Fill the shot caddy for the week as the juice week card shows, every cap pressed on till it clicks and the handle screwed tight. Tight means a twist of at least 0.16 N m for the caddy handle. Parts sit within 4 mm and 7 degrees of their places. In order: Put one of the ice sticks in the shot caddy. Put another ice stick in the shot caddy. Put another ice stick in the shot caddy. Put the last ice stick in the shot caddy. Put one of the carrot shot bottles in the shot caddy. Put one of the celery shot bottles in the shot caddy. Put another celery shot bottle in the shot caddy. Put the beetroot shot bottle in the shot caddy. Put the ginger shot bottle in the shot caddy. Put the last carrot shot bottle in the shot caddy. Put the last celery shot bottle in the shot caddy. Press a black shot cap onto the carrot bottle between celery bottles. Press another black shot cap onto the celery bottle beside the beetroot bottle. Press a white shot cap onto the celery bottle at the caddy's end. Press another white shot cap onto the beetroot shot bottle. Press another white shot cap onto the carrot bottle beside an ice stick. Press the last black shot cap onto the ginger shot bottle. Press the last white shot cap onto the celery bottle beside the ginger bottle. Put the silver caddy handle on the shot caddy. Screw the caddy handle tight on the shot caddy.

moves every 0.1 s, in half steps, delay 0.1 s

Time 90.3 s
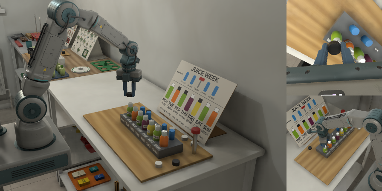C523 R486650600500600501593500462028e426546552

R515494465500536500500
R518498460500536500500
R523504451500534500500
R521514454500526500500
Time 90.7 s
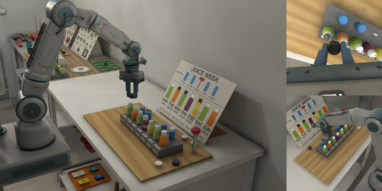C523 R489650592500600501580500440028e425545550

R515524470500514500500
R508524483
R504514494
hold
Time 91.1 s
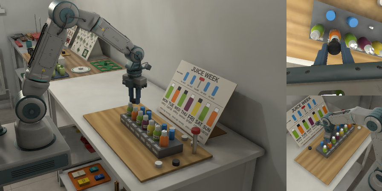C523 R492654587500600501576501435028e427546550

hold
R501512502
R503522501
R502524499
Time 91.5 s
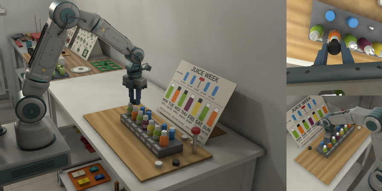C523 R492656587500600501576500435028e429547550

R502516499
R500512500
R500512500
R500514500
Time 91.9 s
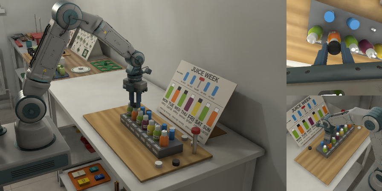C523 R492659587500600501576500435028e430547551

R500514500
R500514500
R500512500
hold
